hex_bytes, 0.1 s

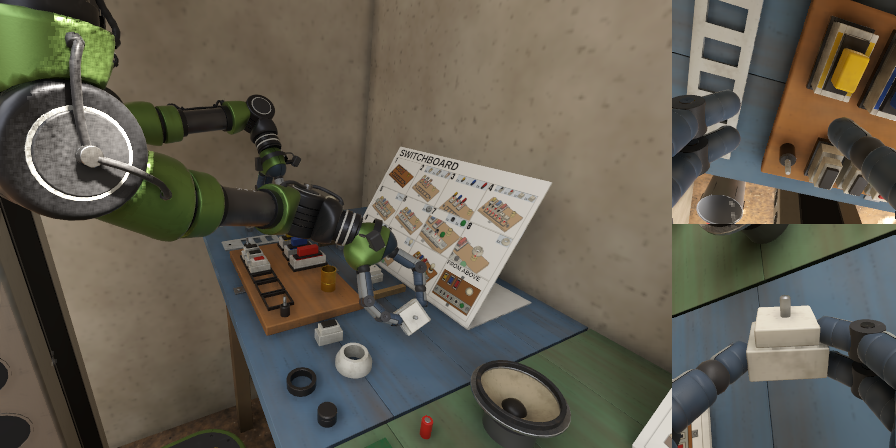R 123 322 467, 53 71 -46, -84 40 -36, 35, tips 0 -26 144, 12 25 146, -12 28 146. L -152 289 843, 0 100 0, 61 0 -79, 51, tips 0 35 145, 12 -33 147, -12 -33 147. Base. Camera 1226, 1 36 93, 100 -3 0

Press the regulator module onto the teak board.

83680A86C7148DA7D0D578008008008008008008008008008047FF802800800800983800800800800800800800800800800800800
